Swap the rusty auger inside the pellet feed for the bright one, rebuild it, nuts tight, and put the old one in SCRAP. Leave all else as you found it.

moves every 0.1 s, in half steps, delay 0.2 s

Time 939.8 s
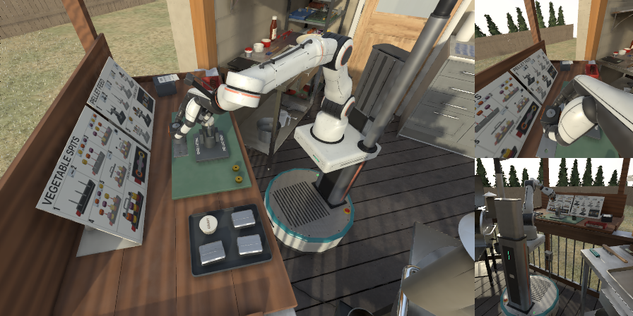C546 R455612398438577486479500598027t520532676i521597677m509564589r485560580l469560572e582570446

R534498610500502500500
R534498607
R533500605
R533502602502504499500
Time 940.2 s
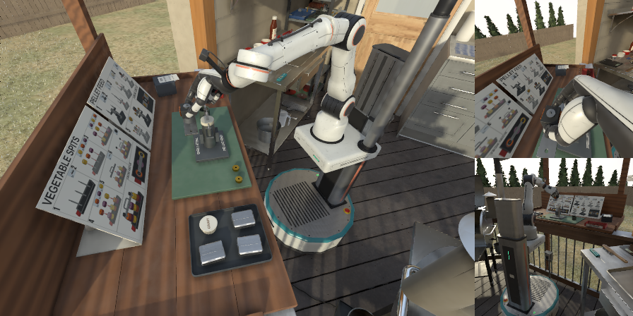C546 R462610421437576486479501598027t520532676i521597677m509564589r485560580l469560572e595560462

R531508587
R522514560t506537489r500501499
R511510532
hold
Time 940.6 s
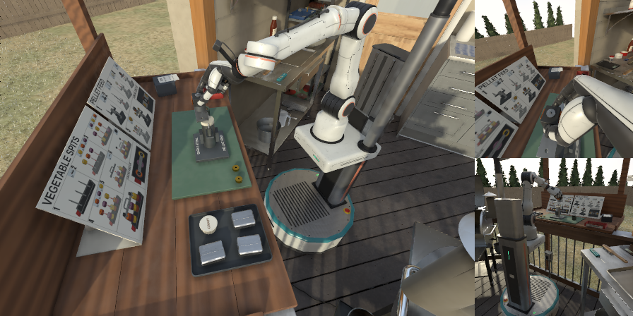C546 R468613440437577486480501598026t520533676i521597677m509564589r486560580l469560572e605556472

hold
hold
hold
R503496503
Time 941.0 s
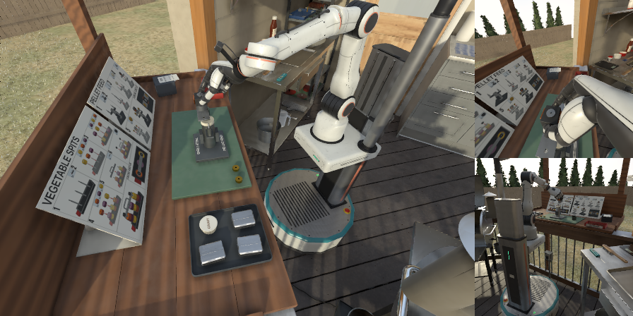C546 R468614440437577487480500598027t521533676i521597677m509564589r486561579l469560572e606556472

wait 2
R513494497500500503500
R525494492498500504500
R528494490
R522498492
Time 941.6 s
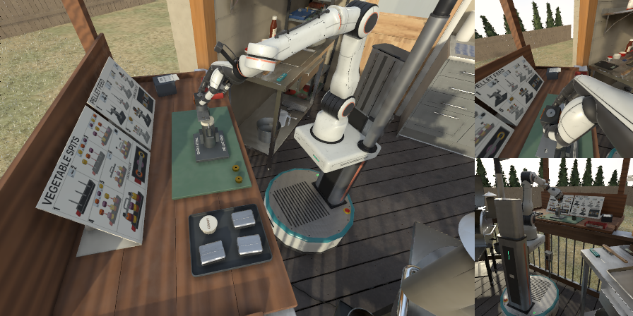C546 R469614439437576487480500598027t521533676i521597677m509564589r486561579l469560572e607556473

R512504495
R506508501498500501500
R503512503
R503514503500500500500
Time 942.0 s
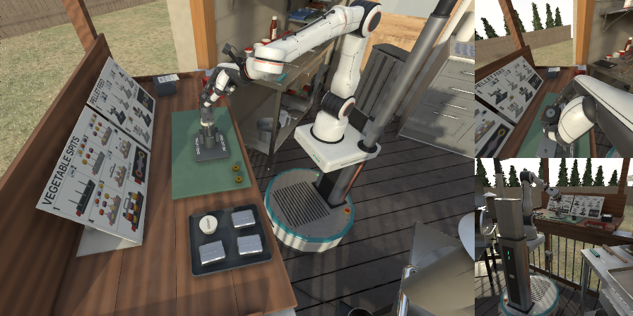C546 R473615437436576487481500598027t521533676i521597677m509564589r486561579l469560572e608556473

R503516500
R503520500
R503520503
R503518503
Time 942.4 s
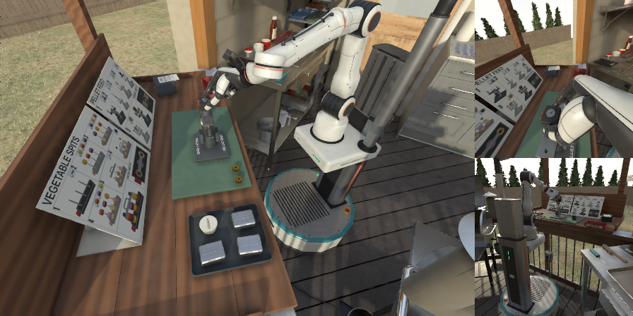C546 R473620437436575487480500598027t521533676i521597677m509564589r486561579l469560572e608556473

R503508503
R504500502
hold
hold
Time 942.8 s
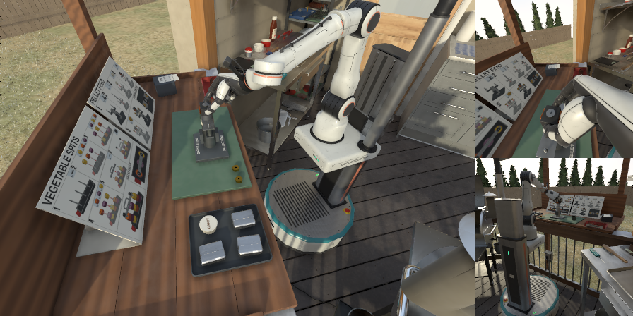C546 R473622438436575487481500598027t521532676i521597677m509564589r486561579l469560572e607556472

R501500502t504528493i504474493
R501498502t501510498i501491498
Rt500499500i500501500
R501492502t500499500i500501500
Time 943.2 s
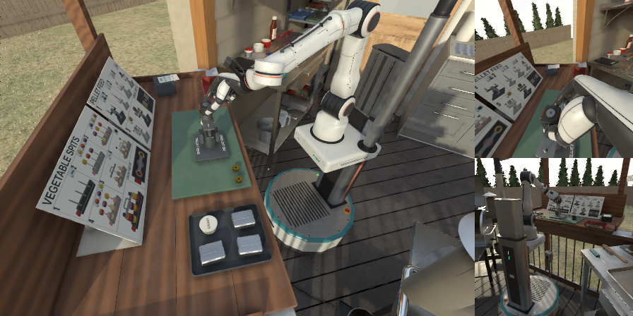C546 R473623438436575487481500598027t521532676i521597678m509564589r486561579l469560572e607556472

R503466503t500499500i500501500
R504440502502498499500t500498500i500501500
R509436492506490492500t500497500i500503500
R512452480510482484500m500499505r500498503l500499502
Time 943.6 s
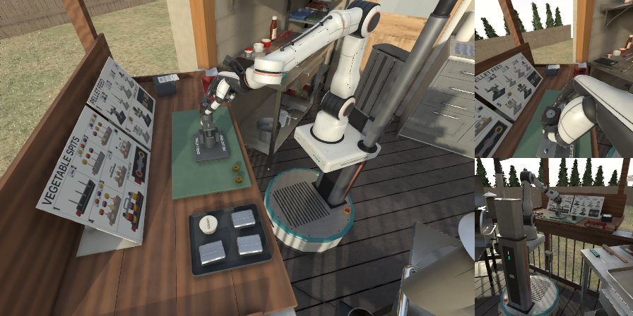C546 R473618438436575487480500598030t521530676i521600678m509564589r486561579l469560572e609556473

R512474474512476480500t500499500i500503500m500498510r500497509l501497508
R514490473515472480500t500501500m500498511r500499507l501498505
R515498474515472480500m500500508r500499504l502497505
R515498472513472478500m499500505r500500503l501498504
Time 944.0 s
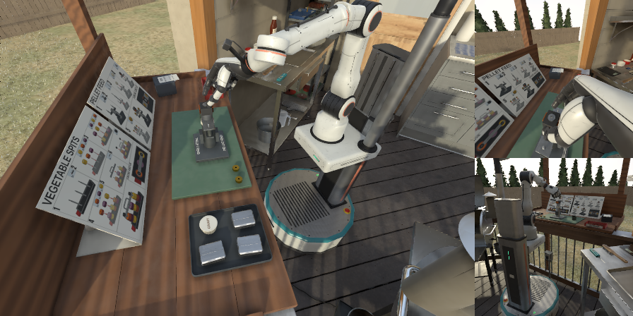C546 R476610433448584485466496594034t521528676i521603678m509562597r486558586l469557577e609556473

R514498473513474478500
R515498472515472480500m500500502r500500503l500500503
R515498472515472477500r500500503
R515498472515472477500r500500503l500500502
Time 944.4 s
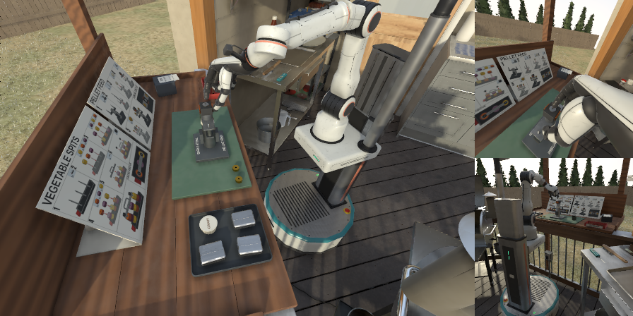C546 R480610426467593486444493583033t521529676i521604678m509562604r486558590l470555582e607556472

R514498470513472478500m500500501l500501502
R516500469513472478500r500499502
R517504467513472481500
R517506467511470483500l501500500
